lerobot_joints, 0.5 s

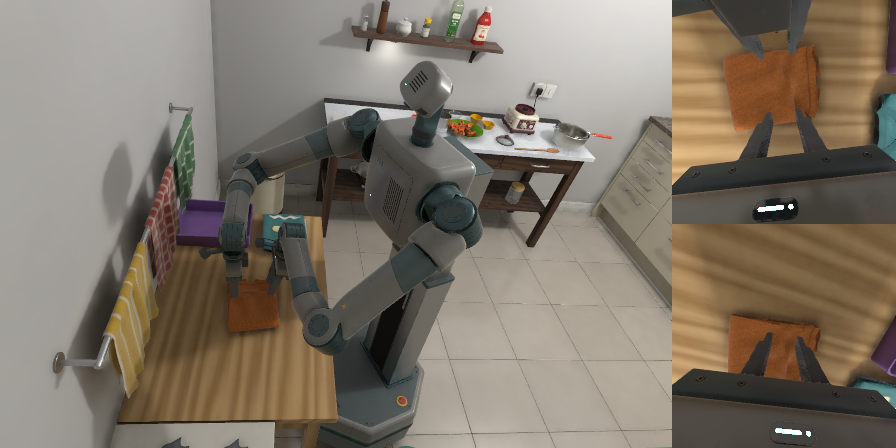R joints 56 28 -76 101 60 -97 -97, 549 -134 86, -2 -7 -100, -25 -97 8, 42. L joints 55 8 -90 112 44 -93 85, 434 -101 88, 18 -13 -98, -26 -96 8, 42. Torso joints 845. Base. Camera 811 823 1238, -41 -64 -65, -89 43 13
{"right_j1.pos": 56.0, "right_j2.pos": 28.5, "right_j3.pos": -75.6, "right_j4.pos": 101.2, "right_j5.pos": 59.8, "right_j6.pos": -96.9, "right_j7.pos": -97.3, "right_grip.pos": 33, "left_j1.pos": 54.7, "left_j2.pos": 8.3, "left_j3.pos": -89.6, "left_j4.pos": 111.8, "left_j5.pos": 43.8, "left_j6.pos": -92.6, "left_j7.pos": 85.3, "left_grip.pos": 33, "t1.pos": 845.3, "forward.pos": 0.0, "left.pos": 0.0, "turn_left.pos": 0.0}

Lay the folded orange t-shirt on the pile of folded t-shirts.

{"right_j1.pos": 58.1, "right_j2.pos": 13.6, "right_j3.pos": -79.2, "right_j4.pos": 86.5, "right_j5.pos": 57.6, "right_j6.pos": -99.8, "right_j7.pos": -95.7, "right_grip.pos": 33, "left_j1.pos": 53.4, "left_j2.pos": 24.1, "left_j3.pos": -88.1, "left_j4.pos": 117.6, "left_j5.pos": 44.6, "left_j6.pos": -81.4, "left_j7.pos": 78.2, "left_grip.pos": 33, "t1.pos": 844.4, "forward.pos": -0.2, "left.pos": -0.1, "turn_left.pos": 0.0}
